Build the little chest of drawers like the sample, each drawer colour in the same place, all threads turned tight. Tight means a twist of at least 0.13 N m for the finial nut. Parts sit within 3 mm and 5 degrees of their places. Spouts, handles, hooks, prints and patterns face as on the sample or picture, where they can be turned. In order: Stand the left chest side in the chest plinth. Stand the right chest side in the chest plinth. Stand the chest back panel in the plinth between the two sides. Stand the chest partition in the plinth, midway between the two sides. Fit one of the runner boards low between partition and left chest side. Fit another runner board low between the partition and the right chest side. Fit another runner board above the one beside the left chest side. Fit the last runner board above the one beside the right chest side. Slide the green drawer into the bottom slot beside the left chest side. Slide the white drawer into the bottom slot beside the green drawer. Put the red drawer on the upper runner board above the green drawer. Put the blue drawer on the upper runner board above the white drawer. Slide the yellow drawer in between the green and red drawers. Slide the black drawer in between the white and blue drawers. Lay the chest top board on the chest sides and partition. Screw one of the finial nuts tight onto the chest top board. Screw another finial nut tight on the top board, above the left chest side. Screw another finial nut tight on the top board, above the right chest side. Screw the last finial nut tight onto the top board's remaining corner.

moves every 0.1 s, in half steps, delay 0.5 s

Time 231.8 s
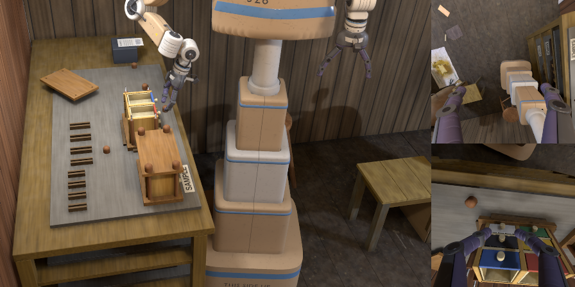C538 R467777665464593492527503404039t500472646i500528647e443699705 L607698595500600500400500503126t500575646i500426647e655620616

R468498556530448503500t500464500i500534500
R459500562533444502500i500527499
R455500564536442502500t500488499
R456502557536444499500t500497499i500506499e441454435
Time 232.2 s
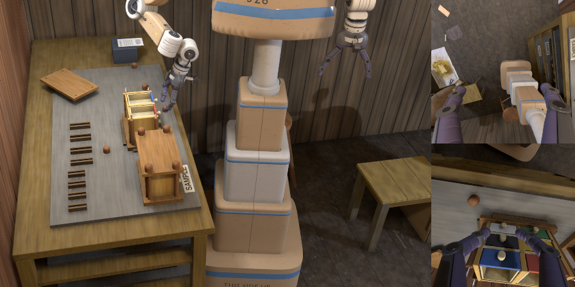C538 R466777667464593494533507406049t500466646i500532647e444699706 L607698595500600500400500503126t500575646i500426647e655620616

R453502557537446497500e428436405
R440500555537446497500e439422421
R434500549538444496500e457430454
R430500541538440493500e470440470
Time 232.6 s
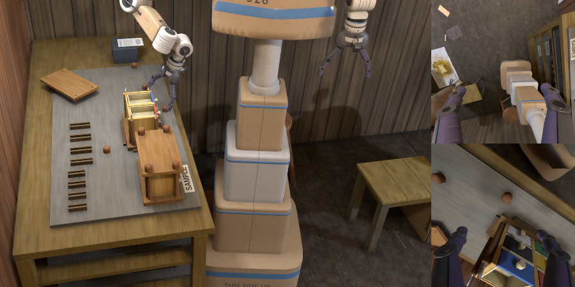C538 R459776679463593501566527429126t500427646i500571647e439693707 L607698595500600500400500503126t500575646i500426647e655620616

R426500533540438490500
R425498521541440488500
R423498513539442487500
R418500510537446487500
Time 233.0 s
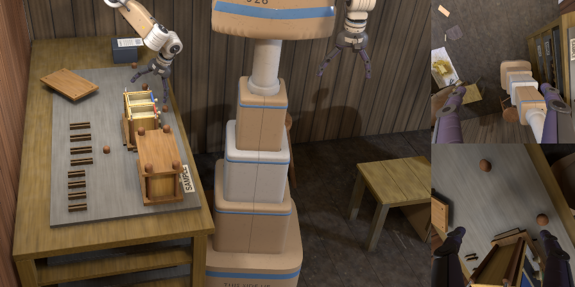C538 R448777690462592511587540472126t500425646i500574647e426680692 L607698595500600500400500503126t500575646i500426647e655620616

R413500510532450487500
R405502517528454489500
R402504525524462491500
R396506533522470491500
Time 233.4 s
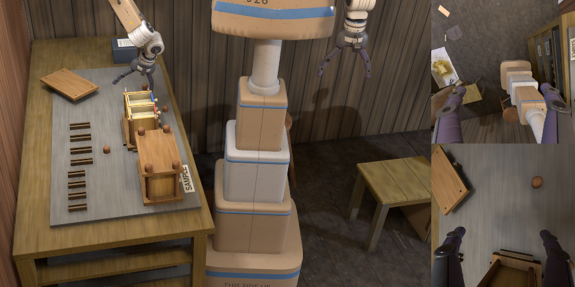C538 R432777696462590521591533525126t500425646i500574647e421669687 L607698595500600500400500503126t500575646i500426647e655620616

R396506537516476492500
R398508541509482494500
R395508545508486496500
R400508545507492498500
